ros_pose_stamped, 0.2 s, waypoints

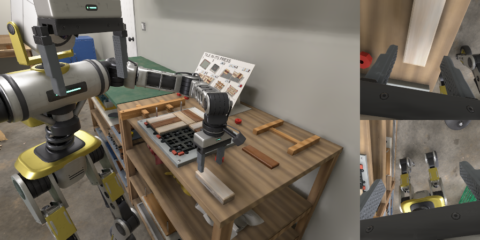R 394 -86 1258, 0 0 -100, 0 -100 0, 110. L 491 204 929, -1 0 -100, -38 -93 0, 64. Base. Camera 718 -288 1364, -51 72 -46, 81 58 2
right_pose: {position: {x: 0.3942, y: -0.0863, z: 1.2576}, orientation: {x: 1.000, y: -0.001, z: 0.001, w: 0.000}}
right_gripper: {position: 0.1100}
left_pose: {position: {x: 0.4908, y: 0.2042, z: 0.9291}, orientation: {x: -0.981, y: 0.193, z: 0.003, w: 0.001}}
left_gripper: {position: 0.0641}
base: {forward: 0.0000, left: 0.0000, turn_left: 0.000}

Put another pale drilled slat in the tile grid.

right_pose: {position: {x: 0.3942, y: -0.0863, z: 1.2576}, orientation: {x: 1.000, y: -0.001, z: 0.000, w: 0.000}}
left_pose: {position: {x: 0.4906, y: 0.2039, z: 0.9270}, orientation: {x: -0.981, y: 0.196, z: 0.000, w: -0.002}}
